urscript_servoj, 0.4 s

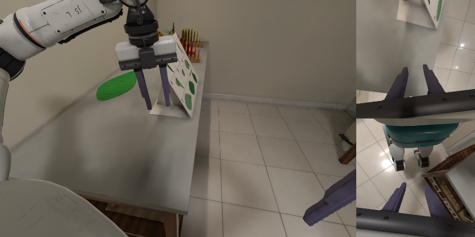R joints 107 36 -77 112 -54 97 -80, 310 -80 180, -21 18 -96, 30 95 11, 53. L joints 120 65 -93 108 -74 103 -91, 420 320 177, 11 -3 -99, 71 -70 10, 42. Torso joints 235. Base. Head 36 38. Camera 140 50 417, 64 46 -61, 58 -81 0
servoj([1.8669, 0.6237, -1.3358, 1.9544, -0.9452, 1.6937, -1.3891]) # right
rq_move(149) # right
servoj([2.0900, 1.1425, -1.6261, 1.8769, -1.2847, 1.7950, -1.5796]) # left
rq_move(171) # left
set_torso([0.235])
set_base([0.000, 0.000, 0.0000])
set_head([0.6199, 0.6590])

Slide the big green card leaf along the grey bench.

servoj([1.8101, 0.5961, -1.3491, 1.9528, -0.9306, 1.5874, -1.2756]) # right
servoj([2.0718, 1.3025, -1.6269, 1.8625, -1.3877, 1.7976, -1.4695]) # left
set_base([0.000, 0.000, -0.0005])
set_head([0.6173, 0.6589])
